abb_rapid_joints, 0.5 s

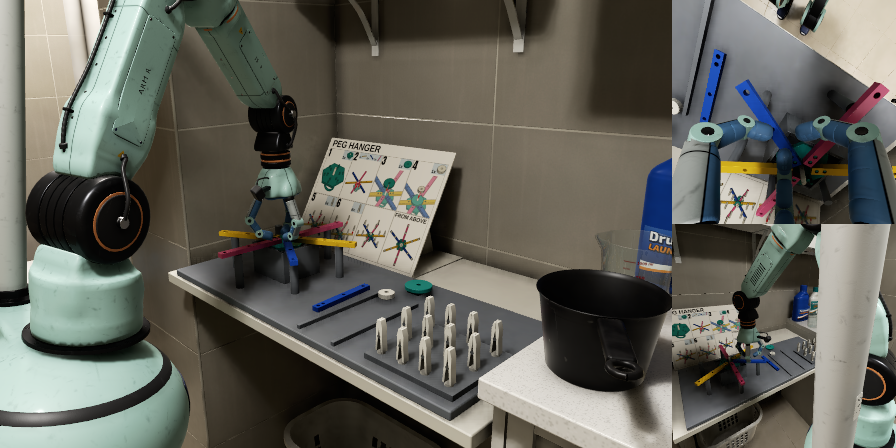R joints -18 13 118 -5 41 -68, 377 120 126, 0 -2 -100, 2 100 -2, 28, tips 0 -22 132, 19 11 132, -18 11 132. Torso joints 257. Base. Camera -288 -783 479, 65 71 -28, 73 -68 -2
MoveAbsJ [-17.6,13.3,117.8,-5.3,41.2,-67.6], vmax, fine, tool0;
g_MoveTo 27.7;
Set_thumb [0.0,-22.0,132.5];
Set_index [19.0,11.1,132.4];
Set_middle [-18.3,11.2,132.2];
Set_torso [257.3];
Set_base [0.0,0.0,0.0];

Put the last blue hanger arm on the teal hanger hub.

MoveAbsJ [-3.6,18.9,115.2,-6.8,37.5,-83.1], vmax, fine, tool0;
g_MoveTo 27.4;
Set_thumb [0.0,-21.6,132.5];
Set_index [18.8,11.4,132.8];
Set_middle [-18.6,11.3,132.4];
